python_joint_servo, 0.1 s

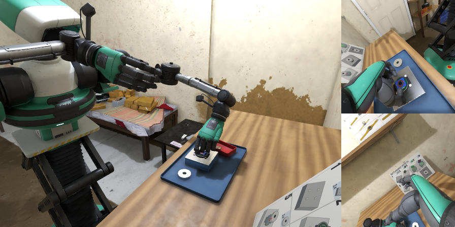R joints 120 27 -84 127 -136 78 -15, 450 116 399, 43 83 -35, 88 -48 -6, 96, tips 15 -12 123, 21 106 124, 4 106 125, -13 107 122, -28 104 102. L joints 77 66 -76 79 120 -79 -75, 484 328 52, -14 -1 -99, -11 99 1, 21, tips 17 -21 106, 17 -72 108, 7 -43 74, -10 -40 66, -21 -39 59. Torso joints 223. Base. Camera 851 -250 502, -62 68 -39, 75 66 -3
right.servo_j([2.094, 0.471, -1.463, 2.209, -2.377, 1.370, -0.260])
right.gripper.move(0.096)
right.move_thumb(0.015, -0.012, 0.123)
right.move_index(0.021, 0.106, 0.124)
right.move_middle(0.004, 0.106, 0.125)
right.move_ring(-0.013, 0.107, 0.122)
right.move_little(-0.028, 0.104, 0.102)
left.servo_j([1.339, 1.147, -1.325, 1.373, 2.099, -1.380, -1.305])
left.gripper.move(0.021)
left.move_thumb(0.017, -0.021, 0.106)
left.move_index(0.017, -0.072, 0.108)
left.move_middle(0.007, -0.043, 0.074)
left.move_ring(-0.010, -0.040, 0.066)
left.move_little(-0.021, -0.039, 0.059)
torso.move(0.223)
base.move(0.000, 0.000, 0.000)

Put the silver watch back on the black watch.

left.servo_j([1.354, 1.155, -1.314, 1.386, 2.099, -1.399, -1.287])
left.gripper.move(0.022)
left.move_middle(0.007, -0.043, 0.073)
